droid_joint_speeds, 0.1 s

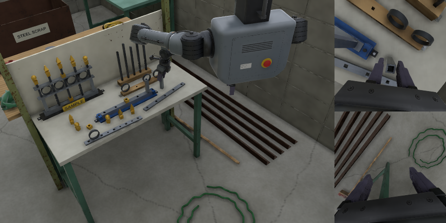R joints 69 23 -113 92 -59 -21 78, 383 -107 13, 0 0 -100, -98 17 0, 94. L joints 83 41 -118 87 -58 -19 5, 521 328 88, 17 19 -97, 75 -67 0, 34. Torso joints 468. Base. Camera -1138 561 1260, 74 -12 -66, -20 -98 -5

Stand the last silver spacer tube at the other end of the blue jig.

[0.00, 0.00, 0.00, 0.00, 0.00, 0.00, 0.00, 0.00, 0.00, 0.00, 0.00, 0.00, 0.00, 0.00, 0.00, 0.98, 0.000, 0.000, 0.000, 0.00]
